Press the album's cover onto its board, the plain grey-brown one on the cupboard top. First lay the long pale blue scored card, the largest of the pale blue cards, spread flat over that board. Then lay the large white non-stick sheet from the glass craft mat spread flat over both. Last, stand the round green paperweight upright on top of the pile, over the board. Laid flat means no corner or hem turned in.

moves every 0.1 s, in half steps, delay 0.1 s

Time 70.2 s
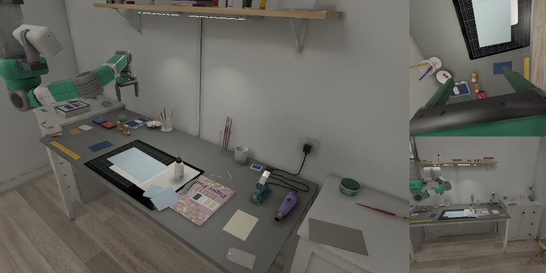C528 R394626596500600500438500421110e378582513

hold
R500496500
R500484500e500484500
R500466500e500466500
R500452500e500452500
R500442500e498448501
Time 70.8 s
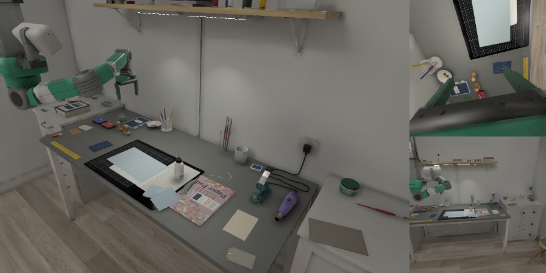C528 R394623596500600500438500421110e378579513

R500450500e498454501
R500458500e500460500
R500462500e500460500
R500458500e500458500
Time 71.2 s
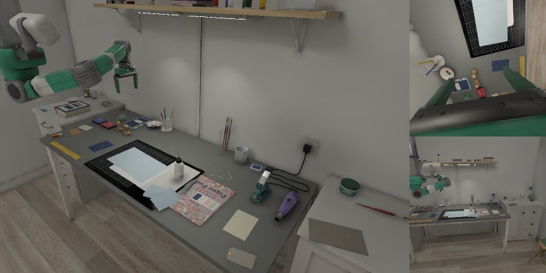C528 R393613597500600500438500421110e378570513

R500458500e500460500
R500462500e502462499
R500464500e502460499
R500468500e502460499
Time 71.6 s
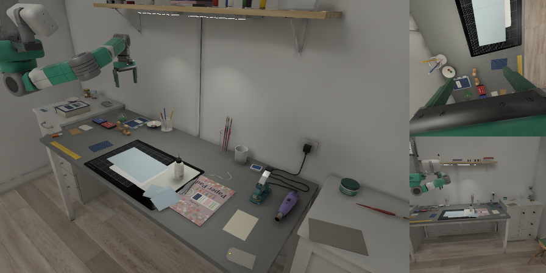C528 R393605597500600500438500421110e378562513

R500480500e500472500
R500494500e500492500
hold
hold
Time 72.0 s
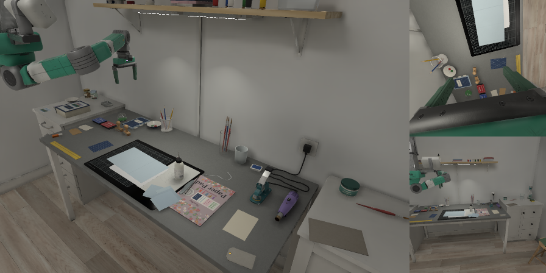C528 R394601596500600500438500421110e378556513

hold
hold
R503516488500506500497
R509536476500512500491
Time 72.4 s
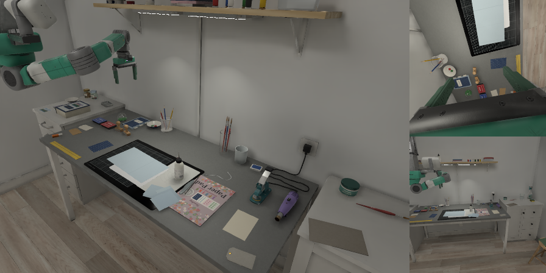C528 R394601597500600500438500421110e378556513

R513560460500518500500
R518576450500524500494
R519588441500528500500e490540443
R520592440500530500493e486538441
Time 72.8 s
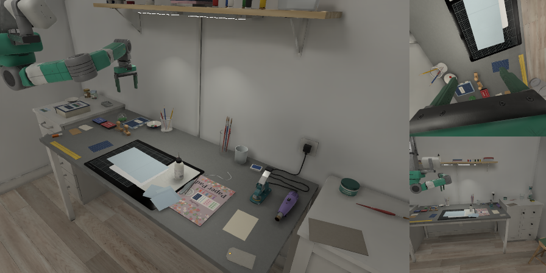C528 R396614588500600500428500431095e378562506

R520592440500530500500
R521594437500530500494
R521592437500528500500
R521594437500530500494e479546451
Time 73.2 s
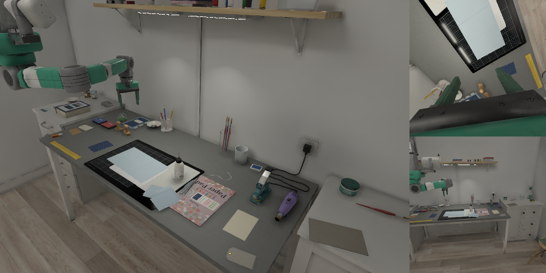C528 R400632576500600500415500447082e375571495

R522594439500530500500e480544455
R522592439500530500493
R520592440500530500500
R519592439499530498494e476546468
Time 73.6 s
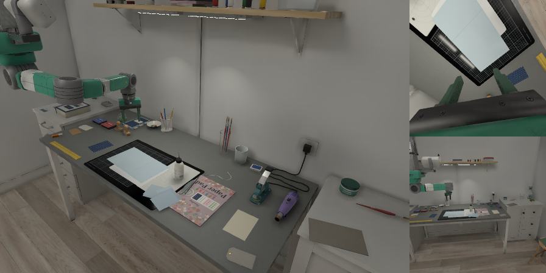C528 R404648565499600500407499463069e371580486

R519594439499530498500e476544471
R522592439499528498494e476540471
R520588443502528499500e475542473
R518578447502526499500
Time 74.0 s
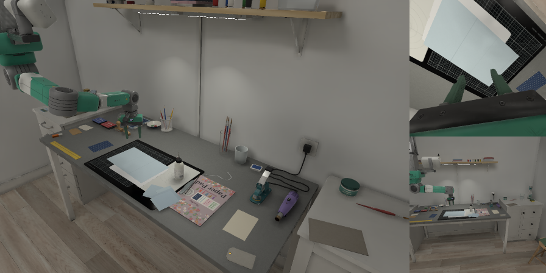C528 R409670551500600500401500485057e366590480

R515560457500520500500
R509544471500514500500
R507522485
R501508494499502498497
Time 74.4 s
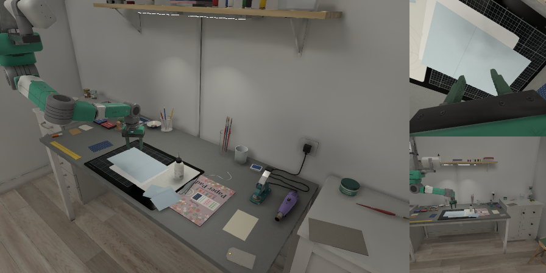C528 R411681544499600501400499498057e362597477

hold
R501500502
hold
hold
hold
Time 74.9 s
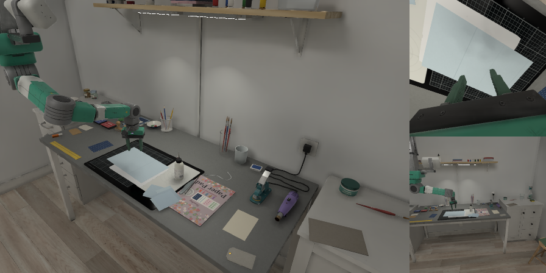C528 R411681544500600500400500499054e362598477

R500520500
R500544500
R496570501e500536513
R496580501e499538516
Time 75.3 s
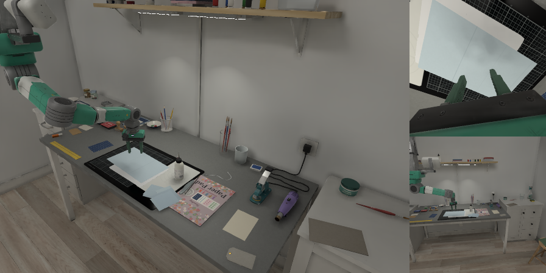C528 R411687544500600500400500499054e362600478

R497574500e499536516
R500556500e498530514
R500530500
hold
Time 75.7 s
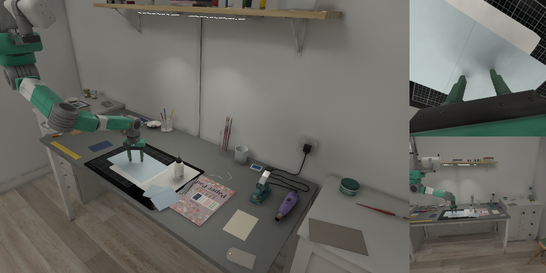C528 R411700544500600500400500498054e362607481

hold
R500500500500502500500
hold
hold
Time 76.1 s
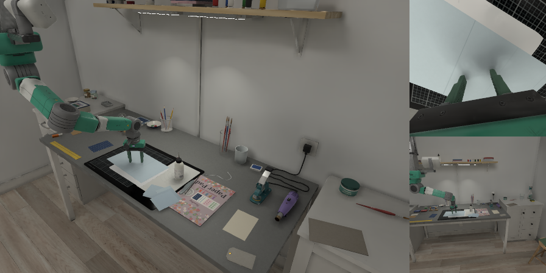C528 R411701543500600500400500499054e362608481

R500502500
R500508500
R500512500
R498512501
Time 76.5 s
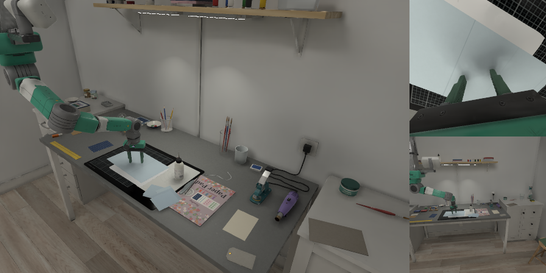C528 R411702543500600500400500499054e362608482

R500512500
R500500500
hold
hold
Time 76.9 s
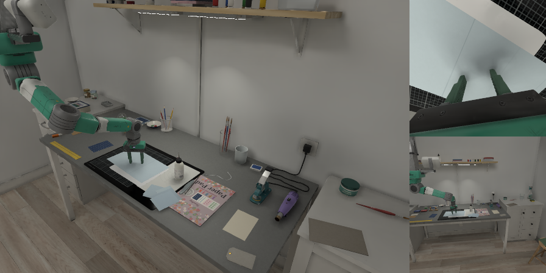C528 R411702544500600500400500499054e361609482

hold
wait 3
R497500500500494500500
R492502499500488500500
R485502496500478500500
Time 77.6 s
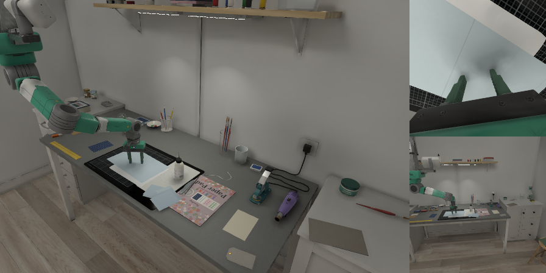C528 R411703544500600500400500497054e361609482

R479502495500470500500
R475504493500464500500
R472502493500462500500
R470502493500460500500
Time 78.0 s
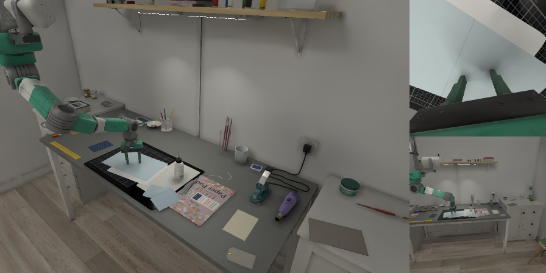C528 R407703543500600500403500477054e360608480

R472502493500458500500
R474502492501458502500
R476502488500460500500
R477502485500460500500
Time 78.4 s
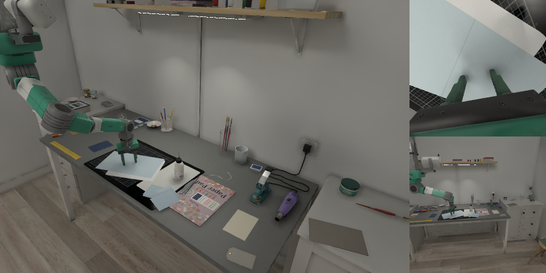C528 R402703542500600500411500454054e359606477

R481504484500458500500
R484502482500458500500
R485502479500460500500
R486502478500460500500
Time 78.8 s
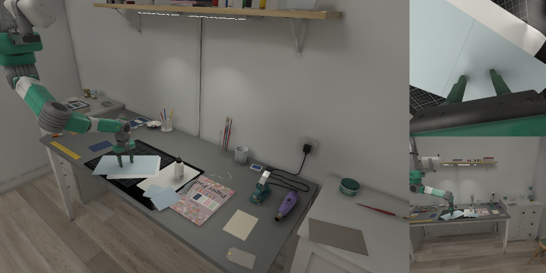C528 R398703538500600500430500428054e357604474

R488502477501460502500
R489502476500460500500
R490502473500460500500
R489504476500458500500
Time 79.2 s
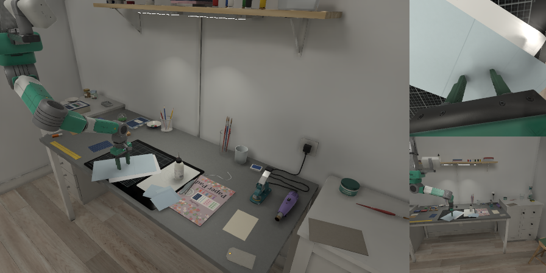C528 R395703533500600500452500412054e355601471

R488502474500458500500
R488502474500460500500
R488504474500460500500
R491502477501462502500
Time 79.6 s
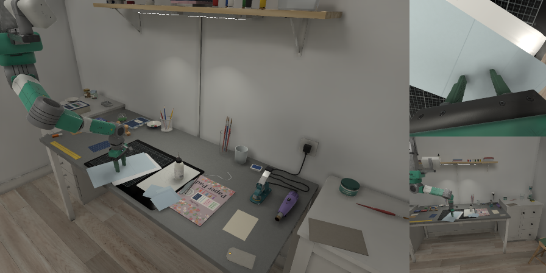C528 R393703528500600500478500402054e353598468

R491502477501462502500
R490502480500468500500
R494504485500476500500
R496504491500486500500
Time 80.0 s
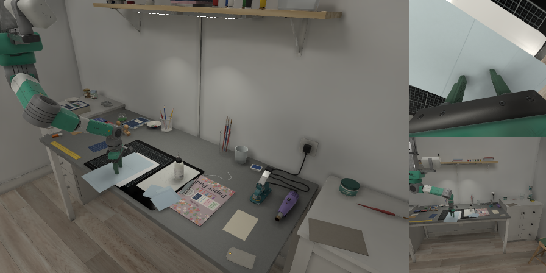C528 R391703524500600500502500400054e352595466

hold
hold
hold
R494484492500500500497
R489466486503502500500
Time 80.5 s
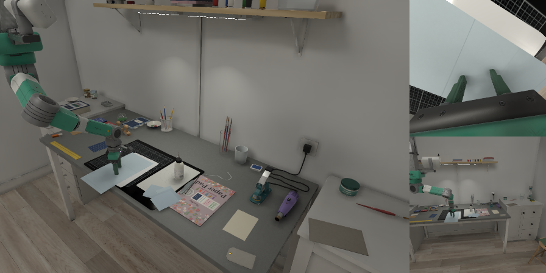C528 R391703524500600500507500400054e351594465

R482460476510508497495e461466464
R477468472518514494500e437478452
R471482467525518494500e417490445
R471494467530520493500
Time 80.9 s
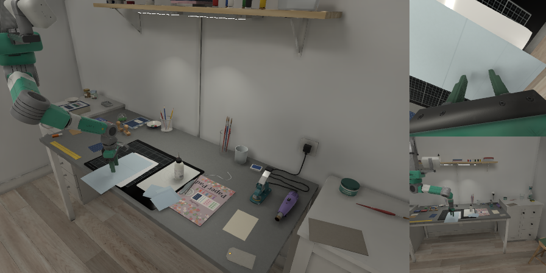C528 R388696520502600506502506400049e344589459

R473498467531522492500
R471498467533522491500
R469498465533522491500
R471498464533522491500
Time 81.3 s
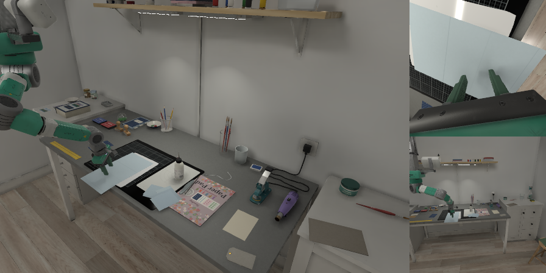C528 R382695513510596525489526404049e324590449

R472496466531524492500
R474496465530524490500e396518487
R471496464532524489500
R473496463533522491500
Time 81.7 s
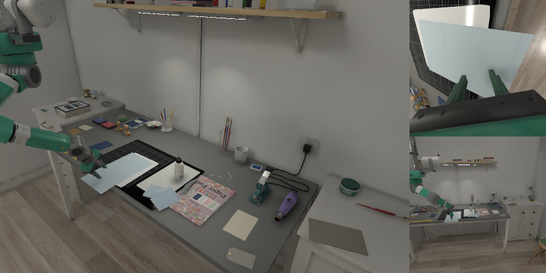C528 R376694506521588543477547415049e302594445

R473496463531522492500
R475496463531522492500
R474496465530522490500
R474496465530522490500
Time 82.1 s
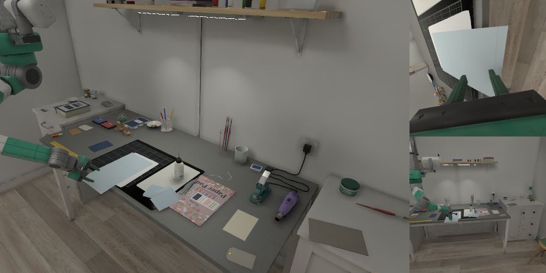C528 R371693499534575556468565431049e279603448

R476502468532520489500
R480510470533518488500
R486516478533512483500e458576558
R490522483530504480500
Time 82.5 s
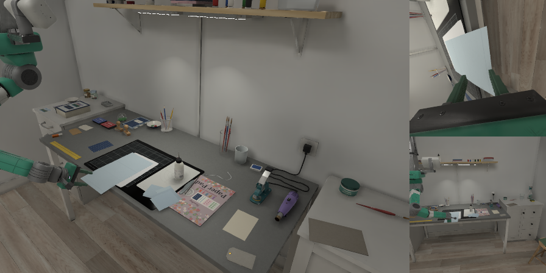C528 R366694492548559565466581452049e262617459

R492528489531500477500
R495530494531500477500
R500528500526500481500
R507524510519500486500
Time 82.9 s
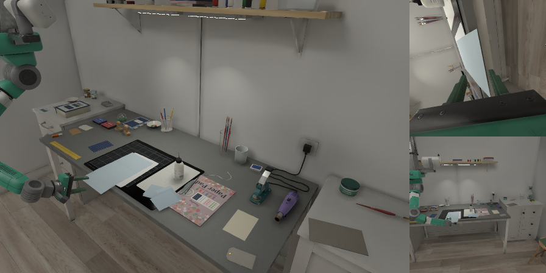C528 R364698489557536574478593471049e261633470

R518520524510500493500
R526520535
R529518539e518512504
R525512534
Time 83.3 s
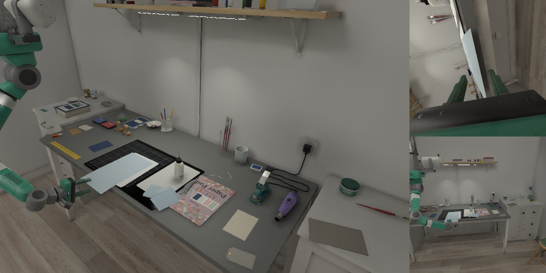C528 R367703493559525577485597480049e265641475

R515506521
hold
hold
hold
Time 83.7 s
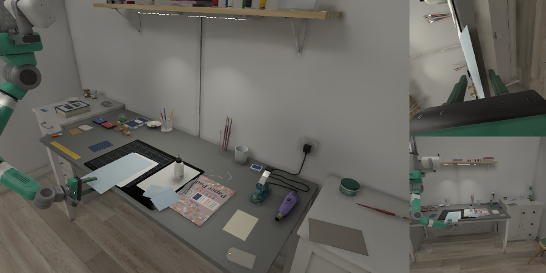C528 R370705498559526577484597480049e267642475

R500494500500500500478
R502488499500500500460
R500484497
R500486500
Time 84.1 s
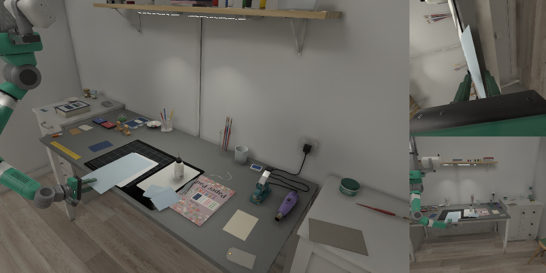C528 R370703498559526577484597480020e267642475

R500492500
hold
hold
R500500500500500500492
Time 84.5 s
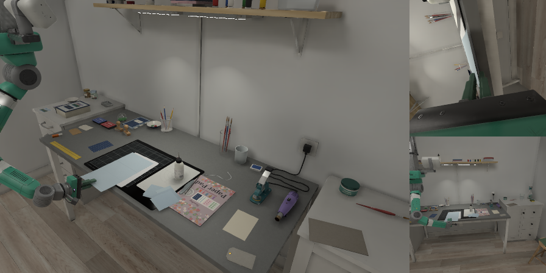C528 R371702498559526577484597480008e266641475

hold
hold
hold
R500496500
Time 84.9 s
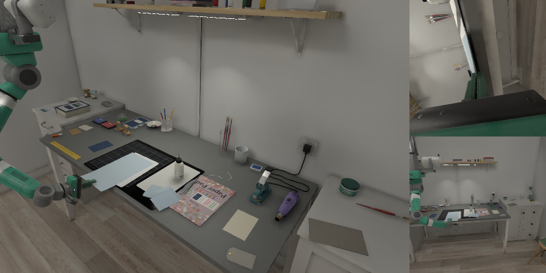C528 R371702498559526577484597480001e266641475

R501478502
R504454505502500499500
R506424508e477470482
R508402511503500498500e473460477
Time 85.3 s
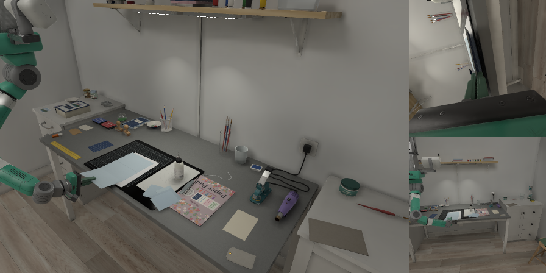C528 R371696498559526577484597480001e264639474

R511388514505500496500e474456475
R514384519
R519382526505500496500
R521382529
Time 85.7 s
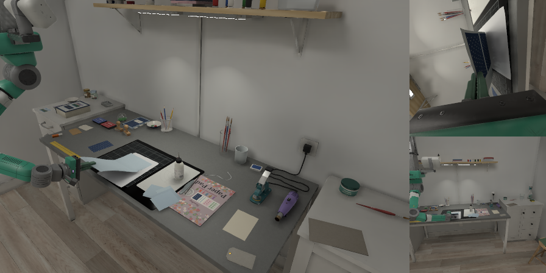C528 R374674502559524577485597481001e259631469

R525384534505500496500e500462473
R527388537505500496500e510462470
R530386537505500496500e515462469
R526384535505500496500e517460470
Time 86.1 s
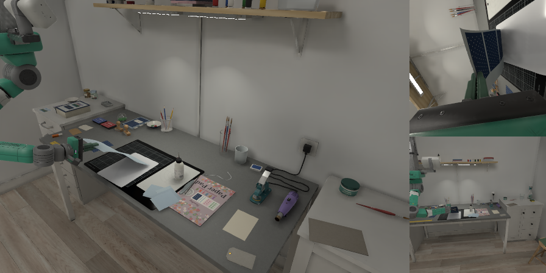C528 R378654507559522577487598483001e259623463

R521386529e516458471
R517384523502500496500e516454471
R515386517502500496500e514452472
R511394512505500496500e512452476
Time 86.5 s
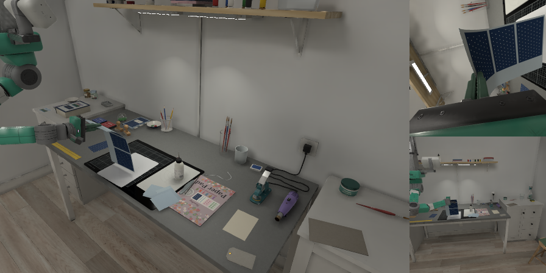C528 R383629514560520578488598484001e262613457

R509416508e510464483
R505440506
R502468503
hold
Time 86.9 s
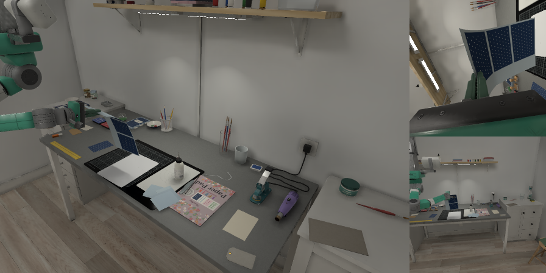C528 R384613516560518578489598486001e264605453

hold
hold
hold
hold
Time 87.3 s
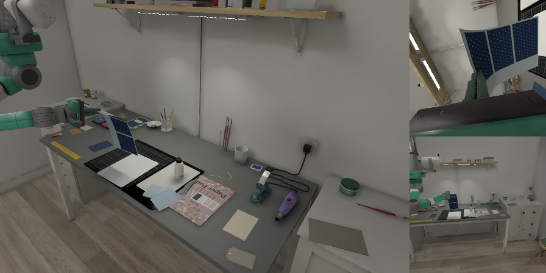C528 R384613516560517578489598486001e264604453

hold
R500498500
hold
hold
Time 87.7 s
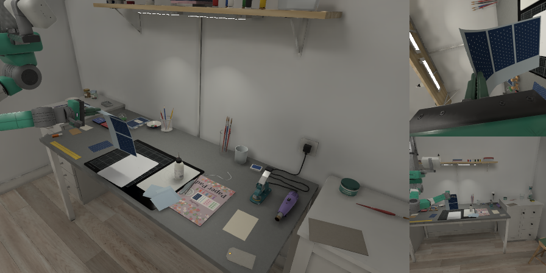C528 R384613516560517578489598486001e264604453

hold
hold
hold
hold
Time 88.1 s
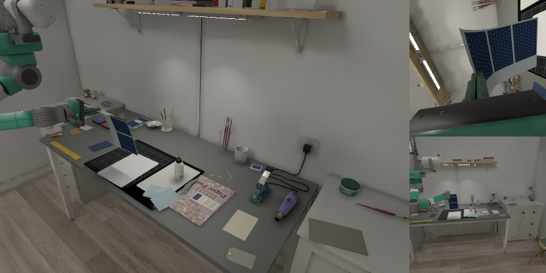C528 R384613516560517578489598486001e264604453

hold
hold
hold
hold
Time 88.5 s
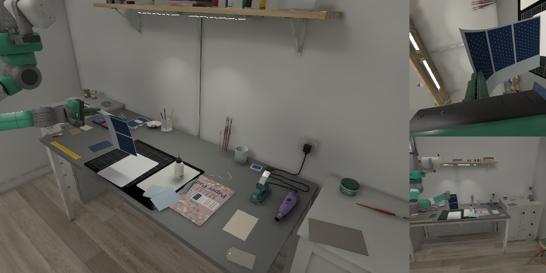C528 R384613516560517578489598486001e264604453

hold
hold
hold
hold
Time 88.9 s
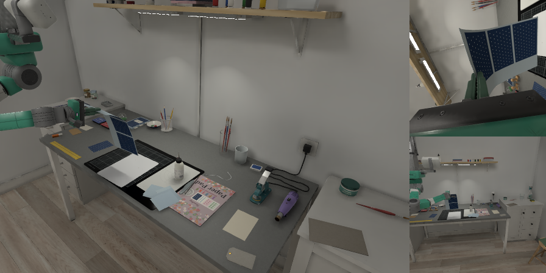C528 R384613516560517578489598486001e264604453

hold
hold
hold
hold
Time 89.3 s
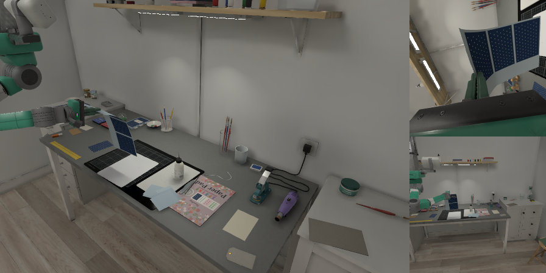C528 R384613516560517578489598486001e264604453

hold
B503500500
B509500500
R502500499 B515500500
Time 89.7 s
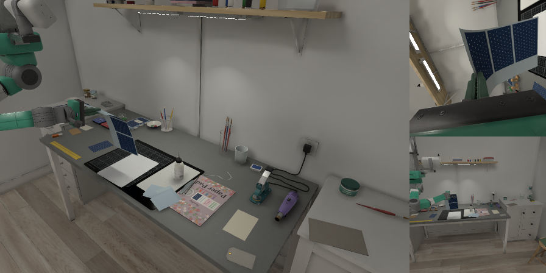C528 R385613515560517578489598486001e264604452

B520500500
B525501500
B531501500
B536500500
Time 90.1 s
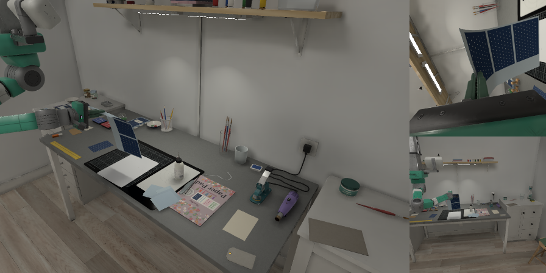C528 R392613510560517578489598486001e271604448

B540500500
B545501500
B550501501
B554500501
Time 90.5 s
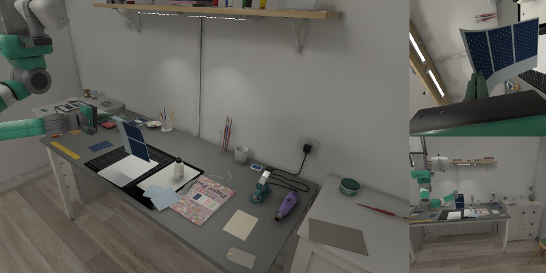C528 R404613501560517578489598486001e284604438

B558500500
B562501500
B565501500
B568501500
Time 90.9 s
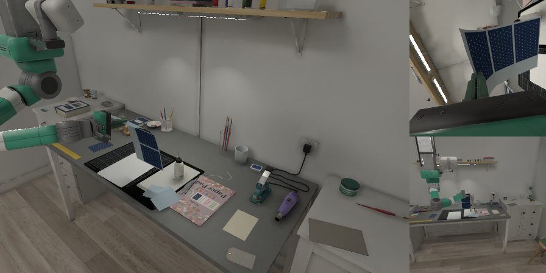C528 R425613484560517578489598486001e303604423

B569501500
B573501501
B574501501
B576501500
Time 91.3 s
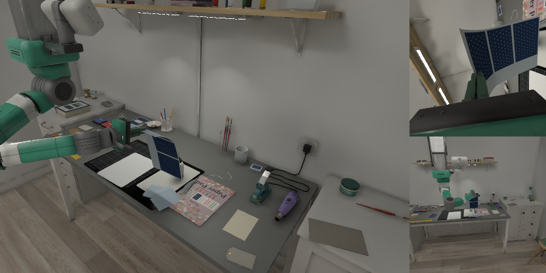C528 R449613467560517578489598486001e326604406

B577500500
B577500500
B578501500
B577501500
